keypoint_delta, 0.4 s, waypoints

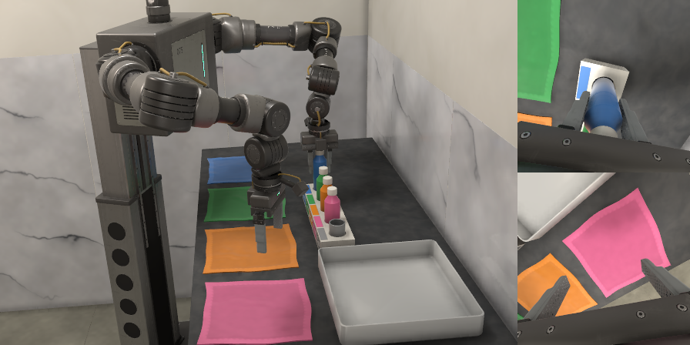R -9 672 1261, 0 100 0, -33 0 -95, 110. L 154 739 1810, 1 100 0, 100 -1 6, 43. Base. Camera 855, -2 38 93, 100 5 0

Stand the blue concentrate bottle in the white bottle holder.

R500500500 L501511501494500498503499499 B500500500
